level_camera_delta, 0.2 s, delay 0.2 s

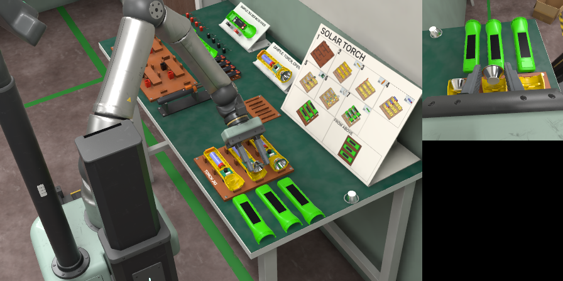R 31 1133 1179, 36 60 -71, -89 1 -45, 39. Camera 1206, -6 66 75, 100 9 0

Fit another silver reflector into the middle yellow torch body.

R499517500501498501498
